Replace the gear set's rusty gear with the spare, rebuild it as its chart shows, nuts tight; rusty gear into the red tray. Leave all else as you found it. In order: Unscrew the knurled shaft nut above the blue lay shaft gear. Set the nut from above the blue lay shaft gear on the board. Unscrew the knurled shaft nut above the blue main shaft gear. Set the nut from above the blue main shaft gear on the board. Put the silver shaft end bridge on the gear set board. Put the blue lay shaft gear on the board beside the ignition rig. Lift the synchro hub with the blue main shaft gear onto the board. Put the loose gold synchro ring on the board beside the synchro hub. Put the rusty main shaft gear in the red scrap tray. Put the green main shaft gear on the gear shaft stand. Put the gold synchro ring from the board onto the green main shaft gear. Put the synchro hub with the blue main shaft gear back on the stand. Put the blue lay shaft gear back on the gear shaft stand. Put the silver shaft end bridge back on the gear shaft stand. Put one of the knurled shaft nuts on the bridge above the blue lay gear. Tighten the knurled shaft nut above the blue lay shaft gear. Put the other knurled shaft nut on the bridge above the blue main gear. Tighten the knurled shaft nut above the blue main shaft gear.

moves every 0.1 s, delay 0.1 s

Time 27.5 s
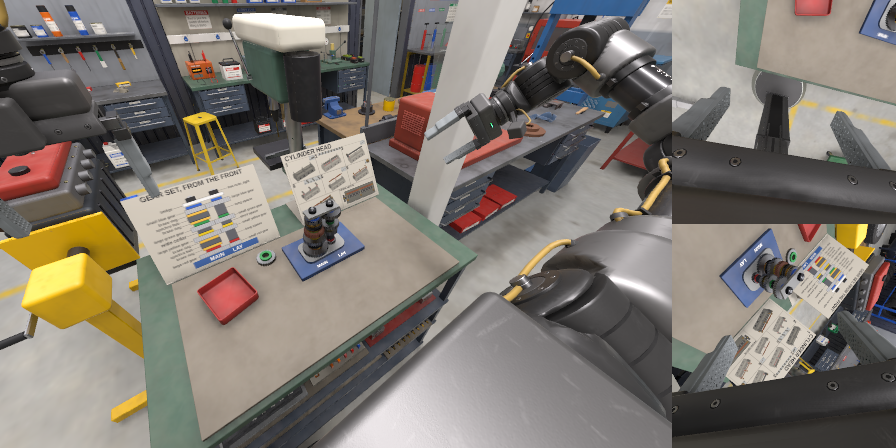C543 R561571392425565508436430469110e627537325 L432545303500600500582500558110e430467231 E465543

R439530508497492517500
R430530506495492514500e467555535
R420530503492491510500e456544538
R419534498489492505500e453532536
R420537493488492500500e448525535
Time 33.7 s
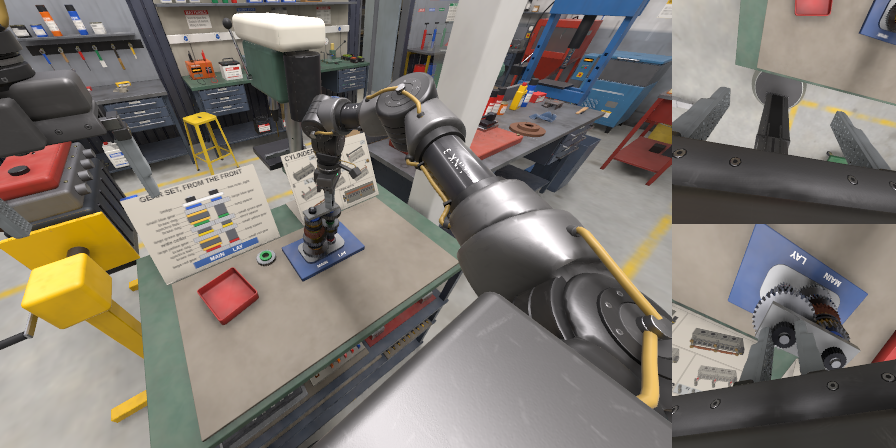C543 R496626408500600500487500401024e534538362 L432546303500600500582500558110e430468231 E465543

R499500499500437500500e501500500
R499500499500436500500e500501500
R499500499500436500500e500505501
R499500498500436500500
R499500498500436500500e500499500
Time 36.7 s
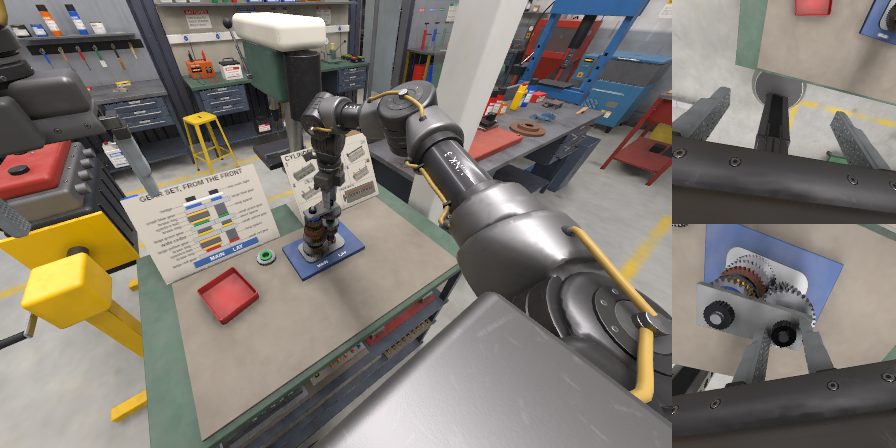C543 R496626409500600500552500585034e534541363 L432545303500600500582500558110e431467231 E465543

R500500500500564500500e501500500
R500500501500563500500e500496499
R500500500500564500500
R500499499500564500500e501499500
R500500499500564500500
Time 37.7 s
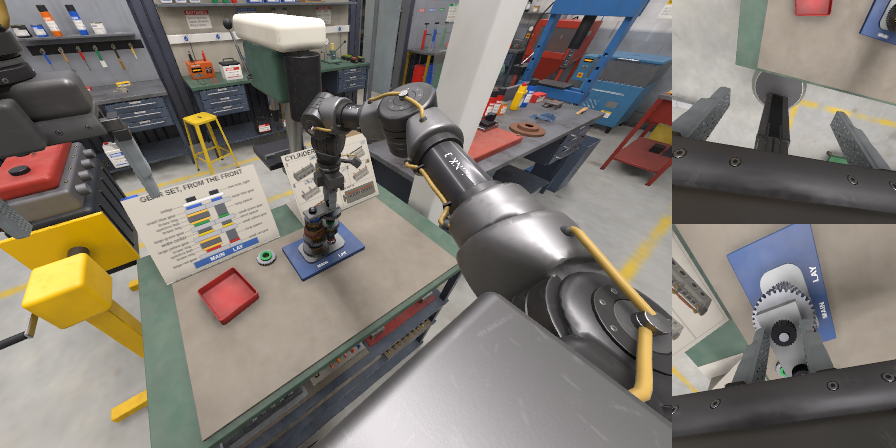C543 R496626409500600500534500406034e535542363 L432546303500600500582500558110e430468231 E465543

R500499500500564500500e499497499
R500500500500563500500
R500500500500564500500e500501500
R500500499500563501500e501501501
R500500500500564501500e500497500
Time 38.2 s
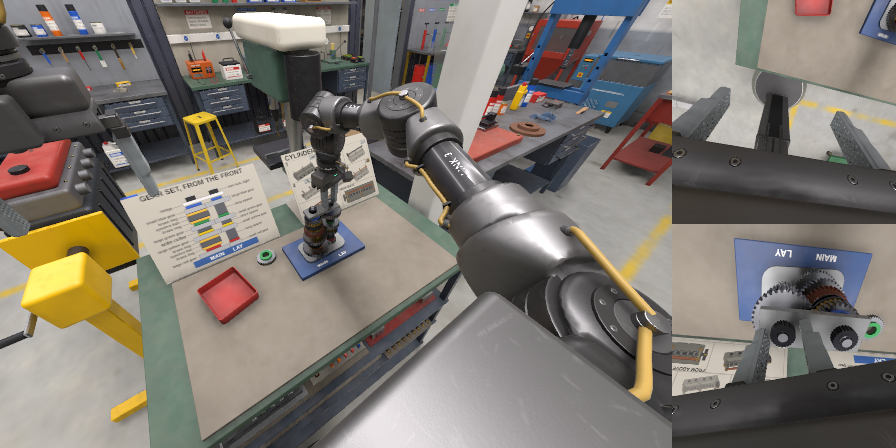C543 R496625409500600500431501428034e534542363 L432545303500600500582500558110e431467231 E465543

R501500500500564500500
R500499500500551500500
R500499499500528500500
hold
hold
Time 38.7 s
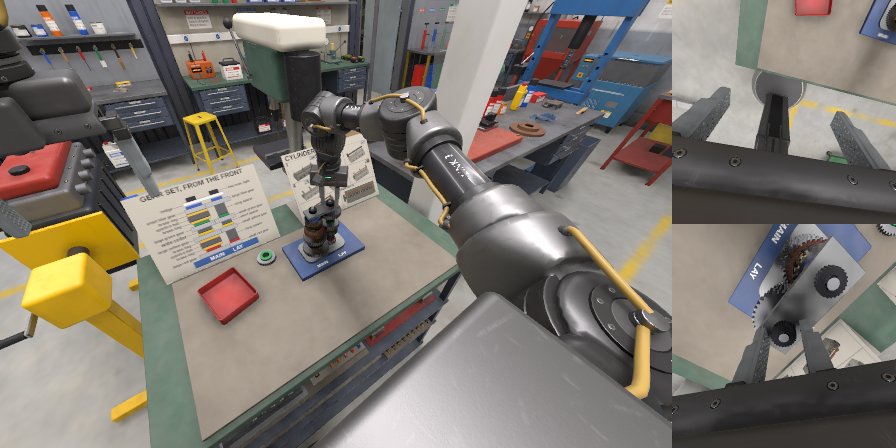C543 R496625409500600500401500511034e535543363 L432545303500600500582500558110e431468231 E465543

R500500500
hold
hold
R500500500500500500466
hold
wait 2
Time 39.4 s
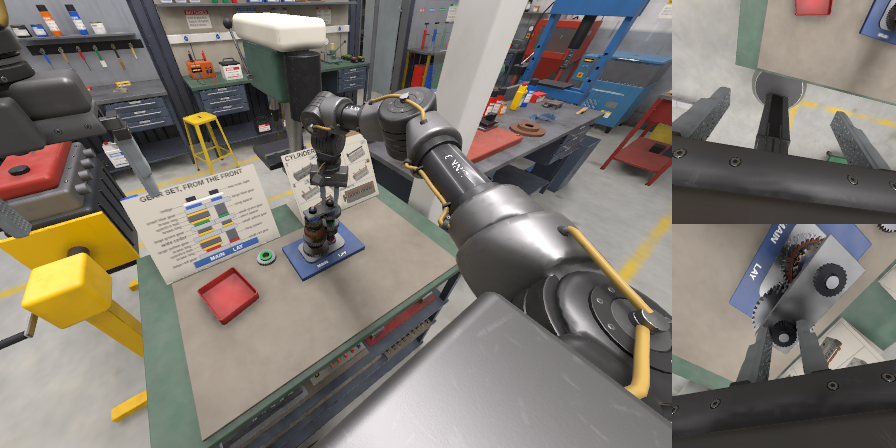C543 R496626409500600500401500511025e535543363 L432545303500600500582500558110e431468231 E465543

hold
hold
R500500499500496500500
R500500499500475500500e499492499
R500500499500452500500
R500500499500439500500
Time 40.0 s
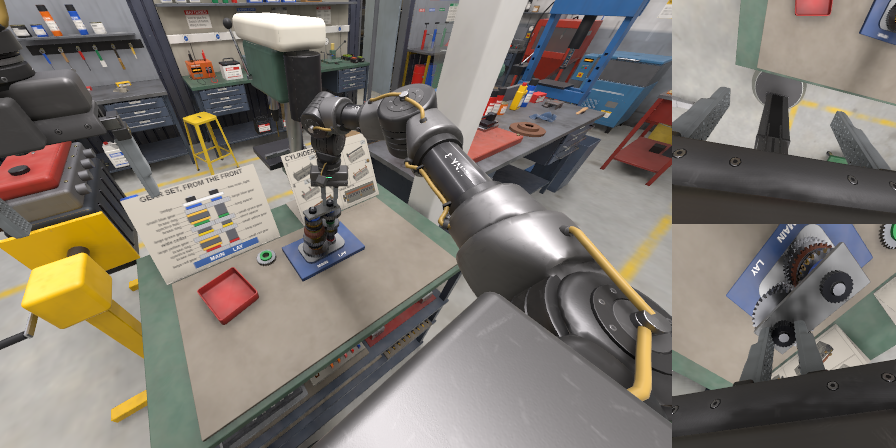C543 R496626409500600500401500489024e535542363 L432545303500600500582500558110e430468231 E465543

R500500499500436500500
R500500499500437500500
R500500499500436500500e498495499
R500500499500437499500e499498499
R500500499500436499500
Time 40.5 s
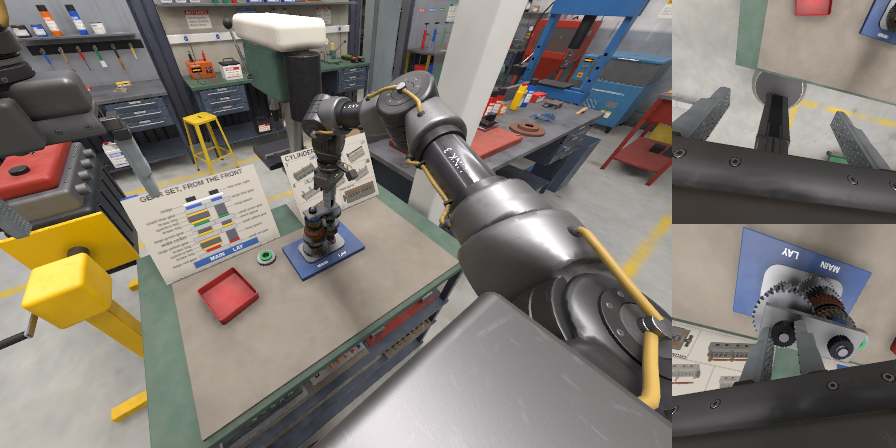C543 R496625409500600500466500406024e534538362 L432545303500600500582500558110e430468231 E465543

R500500499500437500500e499500500
R500500499500437500500e501503501
R500500499500436500500e500503501
R500500499500436500500e499500500
R500500499500436500500e500501500
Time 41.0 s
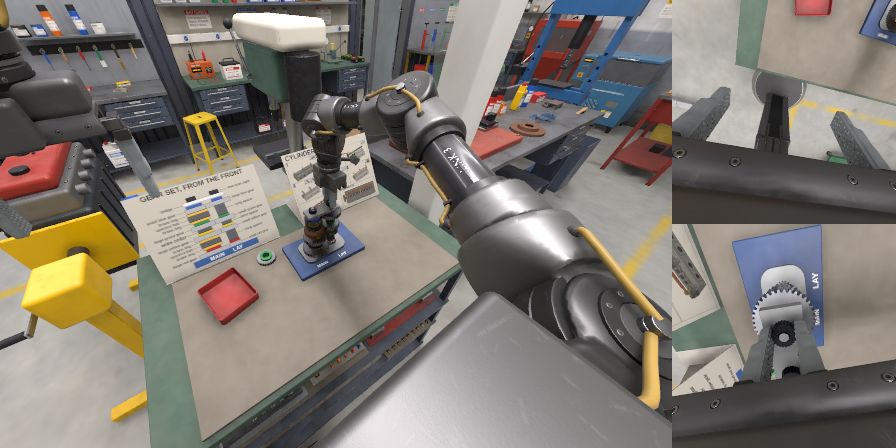C543 R496626409500600500570500428024e534538362 L432546303500600500582500558110e430468231 E465543

R500500499500436500500
R500500499500436500500e500500500
R500500499500437500500e501501500
R500500499500436500500e501503501
R500500499500437500500e501500500
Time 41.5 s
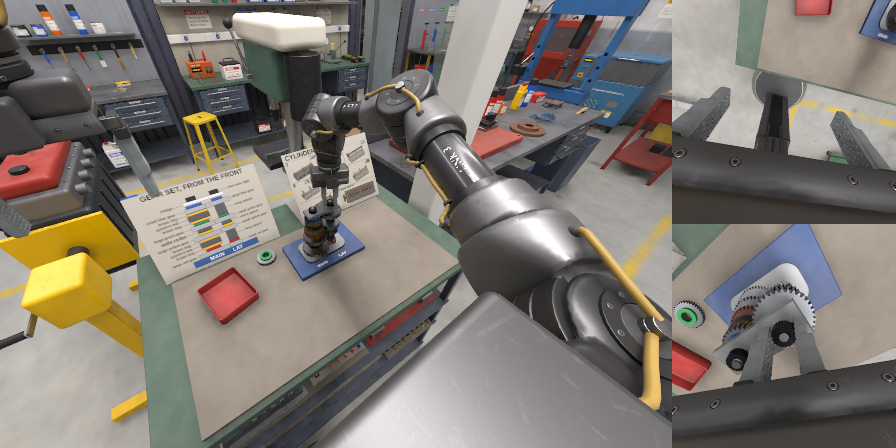C543 R496625409500600500595500532024e534537362 L432545303500600500582500558110e431467231 E465543

R500500499500437500500e501500500
R500500499500436500500e500500500
R500500499500436500500e501499500
R500500499500437500500e501500500
R500500499500436500500e501501500
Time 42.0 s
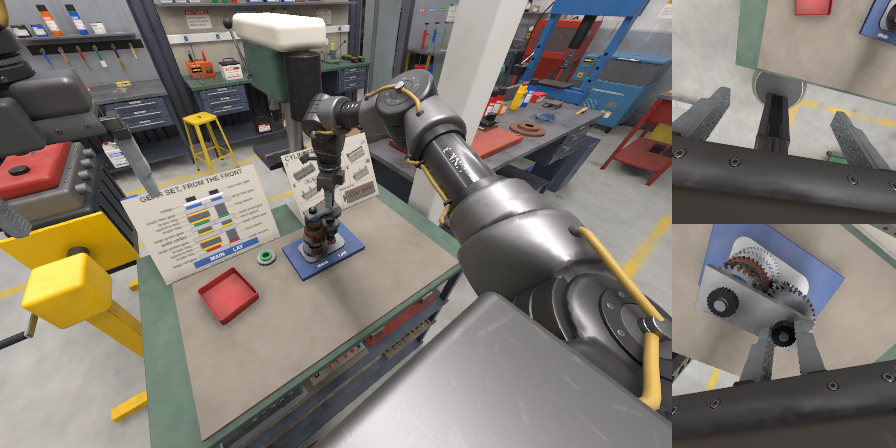C543 R496625409500600500512500599024e534537362 L432545303500600500582500558110e430467231 E465543

R500500499500436500500
R500500499500436500500
R500500499500440500510
R500500499500461500500
R500499500500484500500
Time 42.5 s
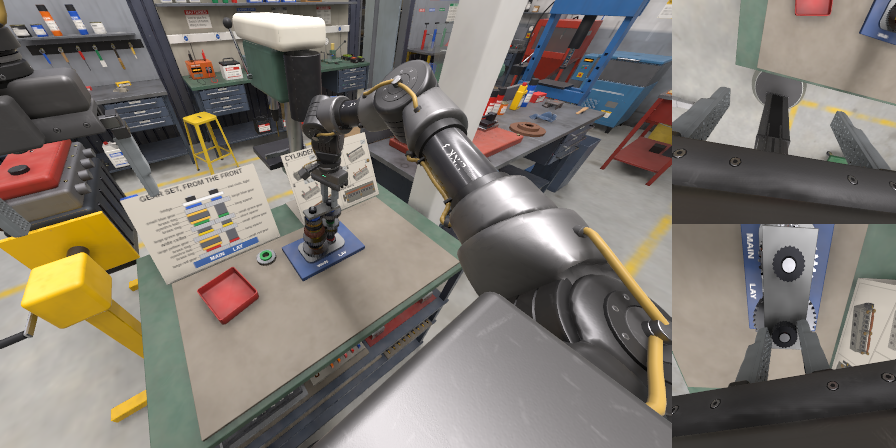C543 R496625408500600500419500558034e533534362 L432545303500600500582500558110e431467231 E465543

hold
R500500501500504500500
R500500500500525500500
R500500500500548500500
R500499500500562500500
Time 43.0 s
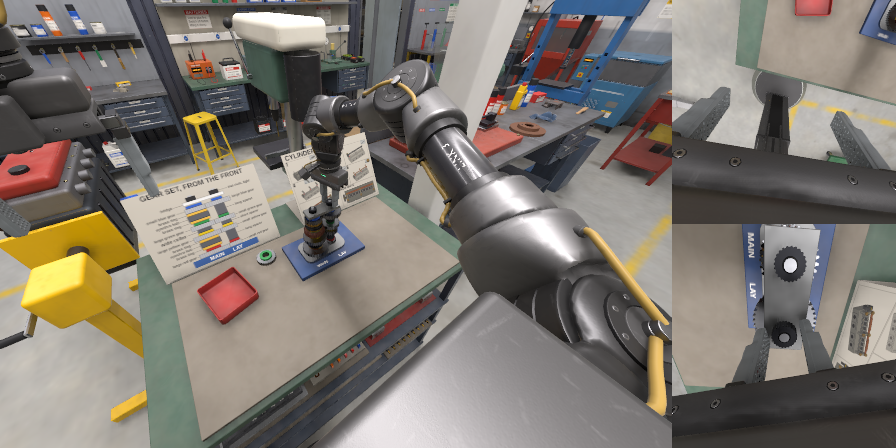C543 R496625408500600500429500570034e533534361 L432545303500600500582500558110e431467231 E465543

R500500500500564500500
R500500500500564500500
R500500499500563500500
R500500500501563500500
R500500499500564500500e501503501
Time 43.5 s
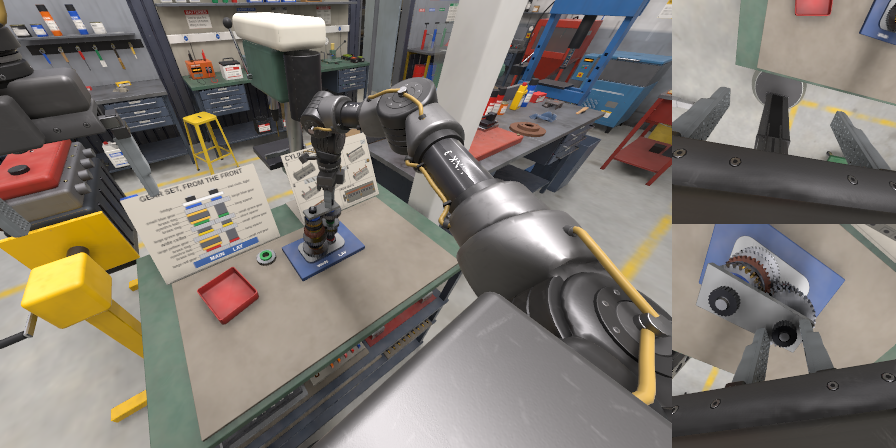C543 R496625408500600500532500595034e534540363 L432545303500600500582500558110e431467231 E465543

R500500499500563500500e499499500
R500499500500563500500e500499500
R500500500500564500500e500500500
R500500500500565500500e501500500
R500500499500564500500e500500500
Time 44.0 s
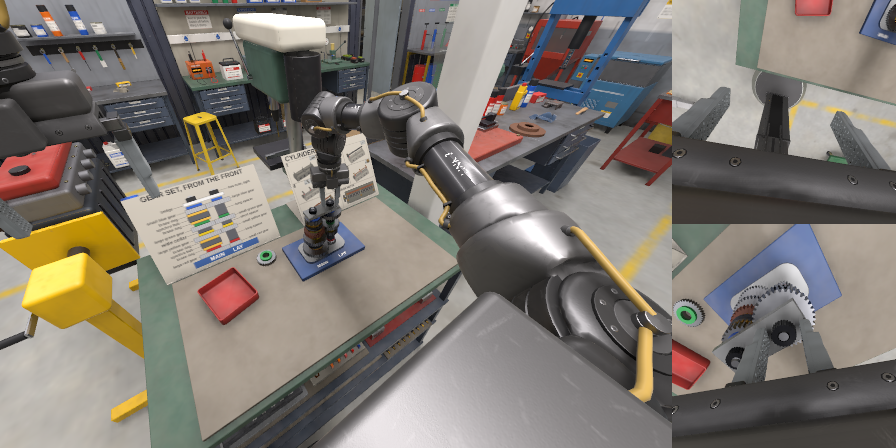C543 R496625409500600500599500512034e535542363 L432546303500600500582500558110e430468231 E465543

R500500499500564500500e499500500
R500499500500563500500e500500500
R500500500500563500500e500501500
R500500500500564500500e500501500
R500500500500564500500e499499500
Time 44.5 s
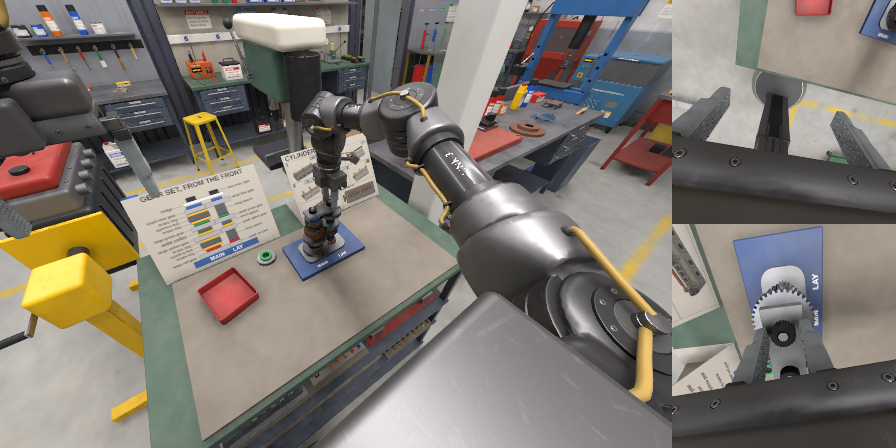C543 R496625409500600500554500416034e535542363 L432545303500600500582500558110e430468231 E465543

R500500500500564500500e500500500
R500500500500564500500e500500500
R500500499500564500500e500500500
R499499499500564500500e498497499
R500500499500564500500
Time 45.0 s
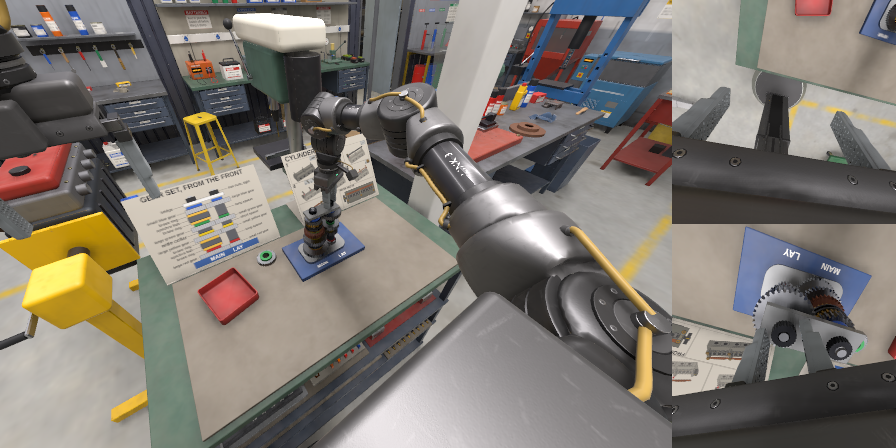C543 R496626409500600500448500415034e535542363 L432546303500600500582500558110e430468231 E465543

R500500500500564500500e500502500
R501499500500564501500
R500500500500559500500e501500500
R501500500500540500500
R499499500500516500500
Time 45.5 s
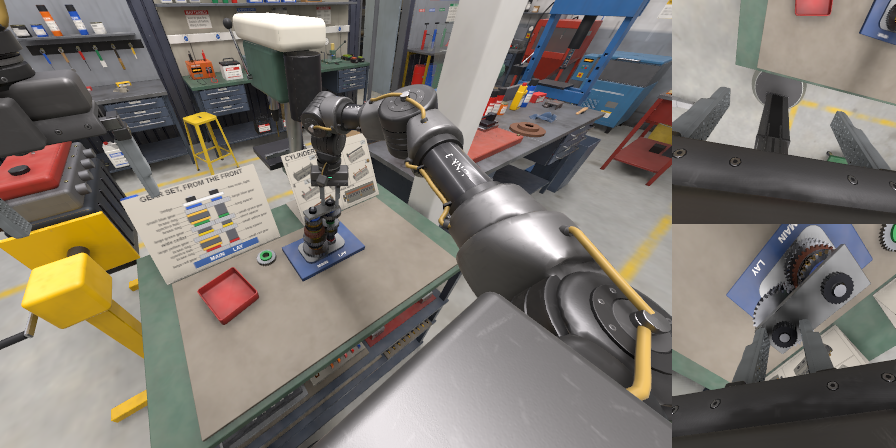C543 R496625409500600500400500505034e535543363 L432545303500600500582500558110e430467231 E465543

hold
hold
hold
R500500500500500500466
hold
hold
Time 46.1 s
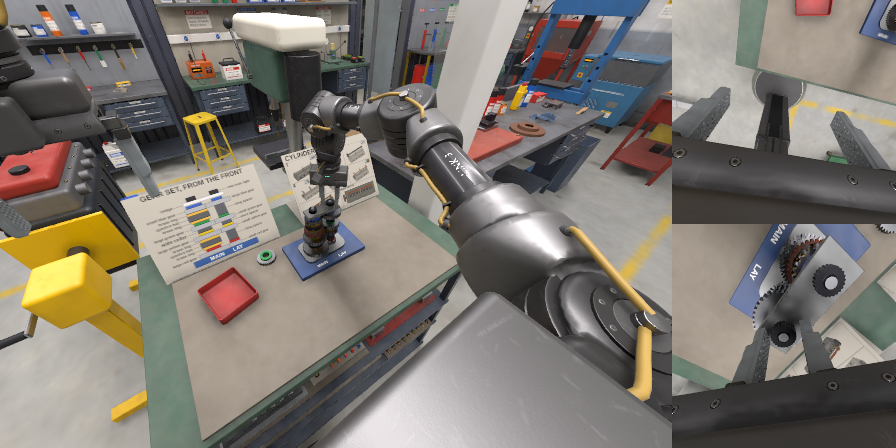C543 R496625409500600500401500511030e534542363 L432545303500600500582500558110e430468231 E465543

hold
R500500499500486500500
R500500499500463500500
R500500499500444500500
R500500499500438500500e498487498
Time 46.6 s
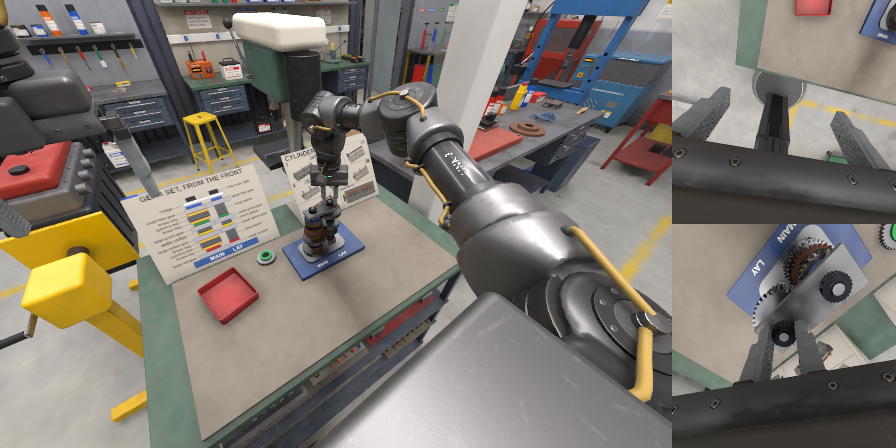C543 R496625409500600500401500488024e535541363 L432545303500600500582500558110e430468231 E465543

R500500499500437500500
R500500499500437500500e499494499
R500500499500437500500
R500500499500436500500e500500500
R500500499500436500500e499501500
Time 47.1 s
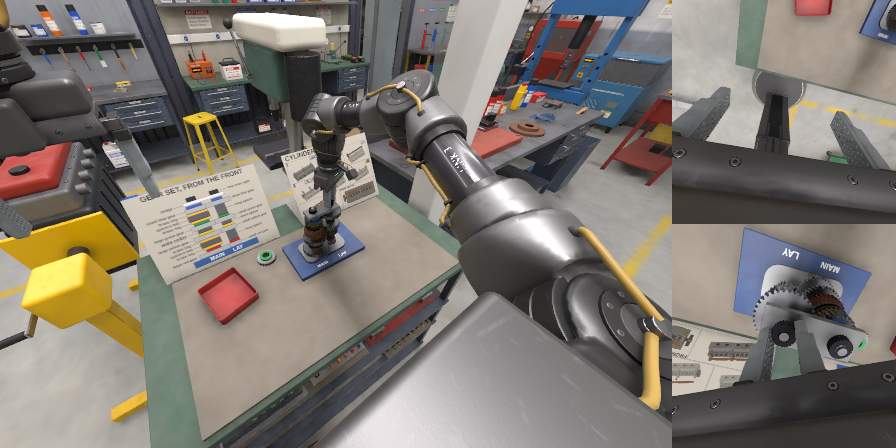C543 R496625409500600500466500406024e534537362 L432546303500600500582500558110e430468231 E465543

R500500499500437500500e499504501
R500500499500436500500
R500500499500437500500e499500500
R500500499500436500500e499501500
R500500499500436500500e500501500
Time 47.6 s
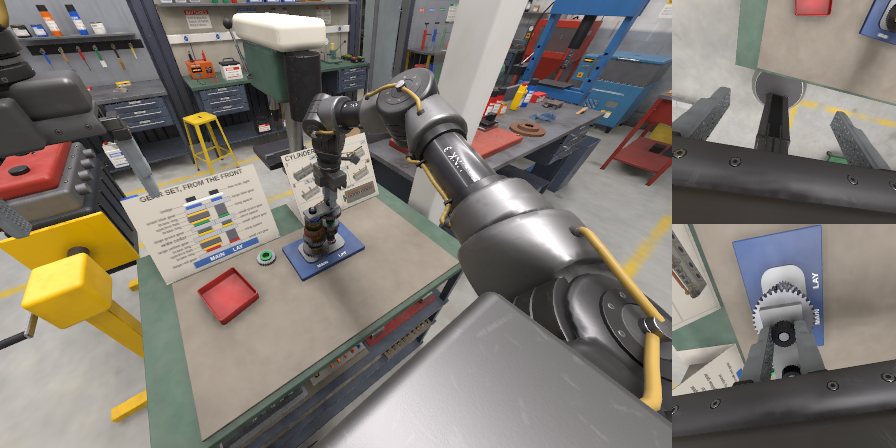C543 R496625409500600500570500428024e534537362 L432545303500600500582500558110e430468231 E465543

R500500499500437500500e500500500
R500500499500437500500e500501500
R500500499500436500500e500503501
R500500499500436500500
R500500499500436500500e501500500
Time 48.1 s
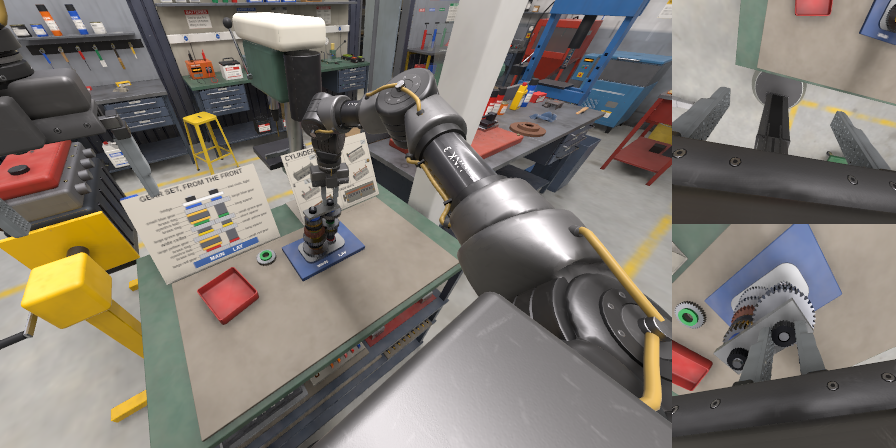C543 R496625409500600500595500532024e534537362 L432545303500600500582500558110e431468231 E465543

R500500499500437500500e501501500
R500500499500437500500e501501500
R500500499500436500500e501500500
R500500499500436500500e501500500
R500500499500436500500e501499500
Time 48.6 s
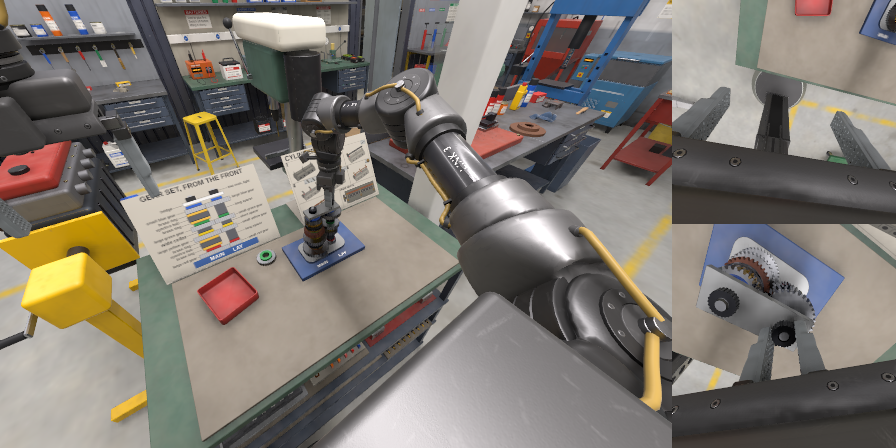C543 R496625409500600500513500599024e534537362 L432545303500600500582500558110e430468231 E465543

R500500499500436500500
R500500499500437500500
R500500499500449500510
R500500499500474500500
hold
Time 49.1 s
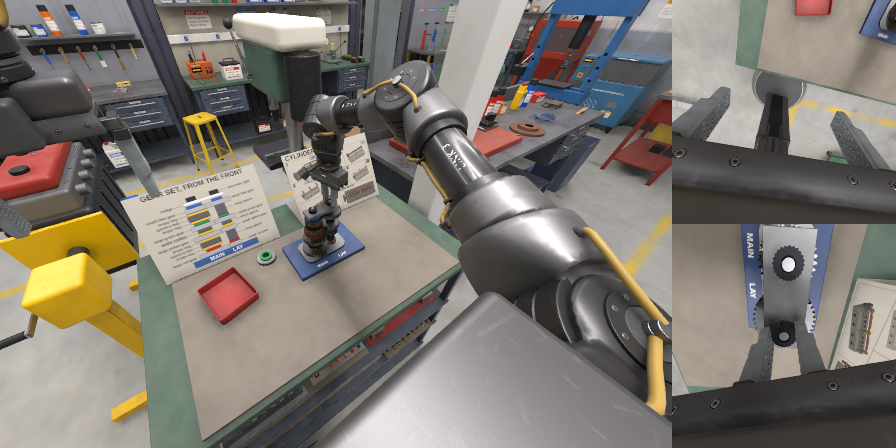C543 R496625409500600500419500559024e533534361 L432545303500600500582500558110e430468231 E465543

hold
R500499501500514500500
R500499501500537500500
R500500500500556500500
R500500500500563500500
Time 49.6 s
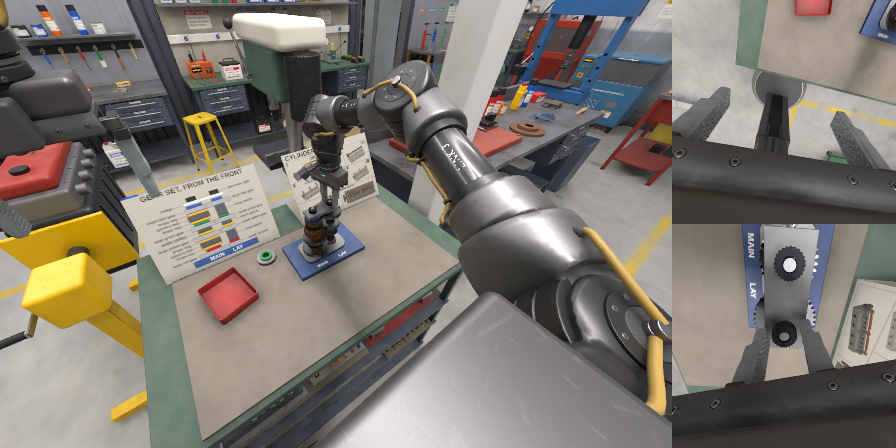C543 R496625409500600500429500570034e533535362 L432545303500600500582500558110e430468231 E465543

R500500500500563500500
R500500500500563500500
R500500499500564500500
R500500499500564500500e501505501
R500500500500563500500e501500500
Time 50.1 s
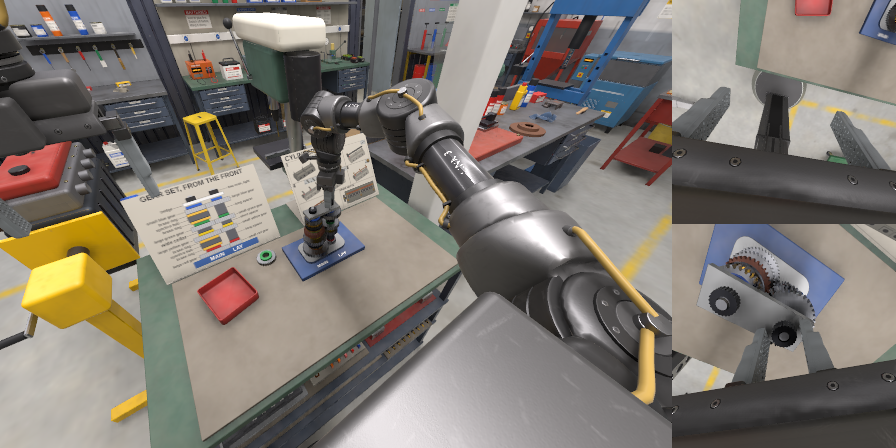C543 R496625409500600500533500594034e534541363 L432545303500600500582500558110e430468231 E465543

R500500500500563500500e501499500
R500500500500563500500e500499500
R500499500500564500500e500499500
R500500499500565499500e501501500
R500500499500565500500e499499500
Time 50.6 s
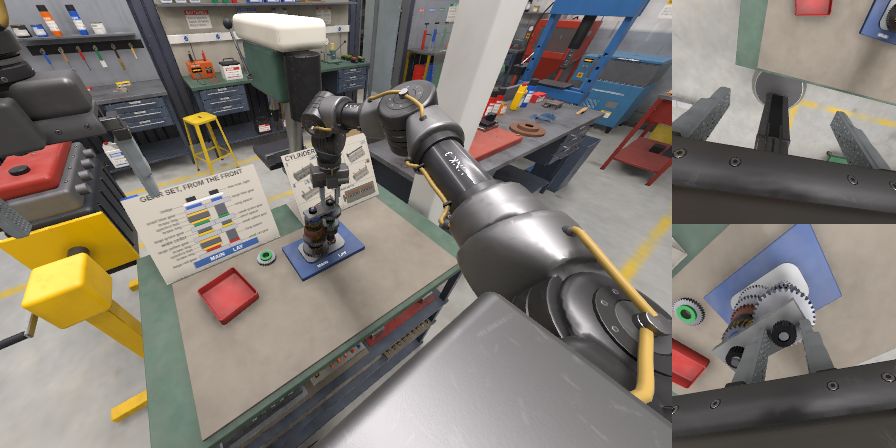C543 R496625409500600500599500513034e535541363 L432545303500600500582500558110e430468231 E465543

R500500500500563500500
R500499500500564500500e499500500
R500500499500563500500e499500500
R500500500500564500500e500499500
R500500499500563500500e501500500
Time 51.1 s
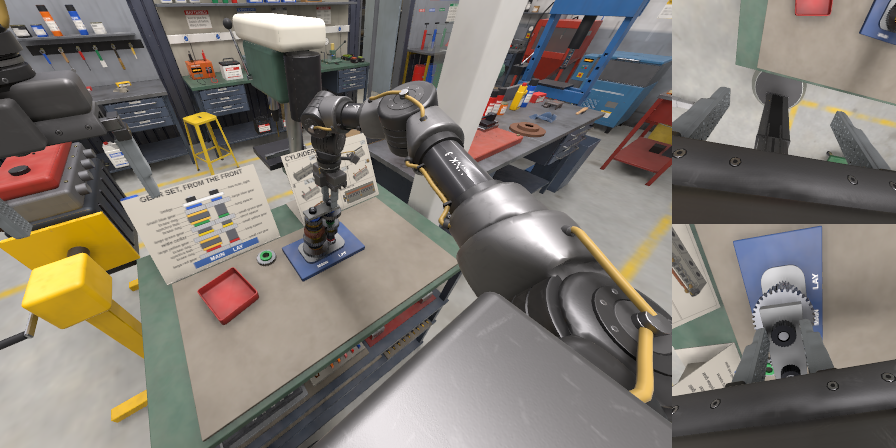C543 R496625409500600500554500416034e535541363 L432546303500600500582500558110e430468231 E465543

R500499500500564500500e501500500
R500500500500563500500e500502500
R500500500500564500500e500501500
R500500500500563500500e499497499
R500499500500563500500
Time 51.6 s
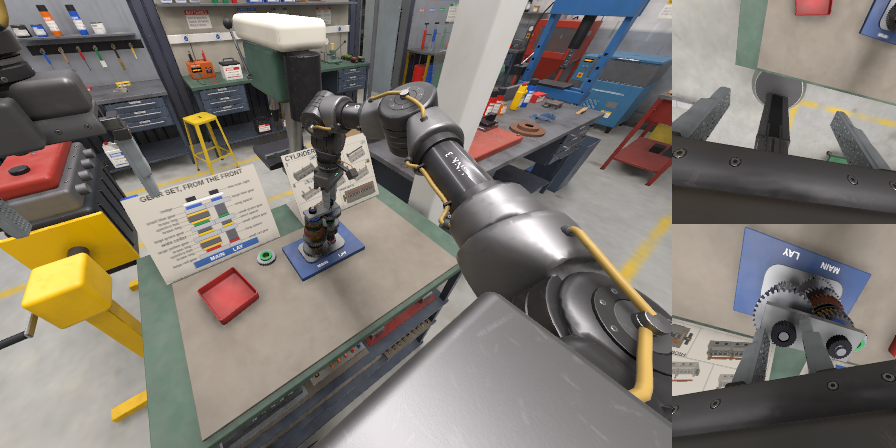C543 R496625409500600500447500415034e535542363 L432545303500600500582500558110e430468231 E465543

R500499499500564500500e499500500
R500500499500564501500
R500500500500550500500
R501501500500526500500
hold
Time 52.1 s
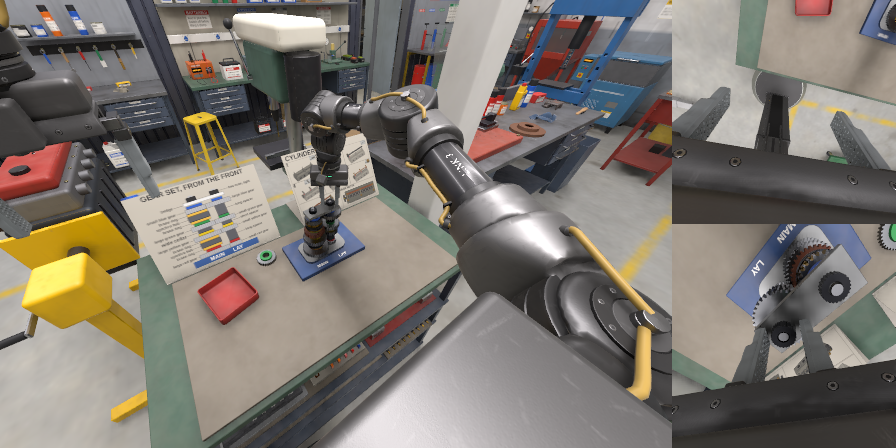C543 R496625409500600500400500504034e535543363 L432546303500600500582500558110e430468231 E465543

R500500499500501500500
hold
hold
R500500500500499500466
hold
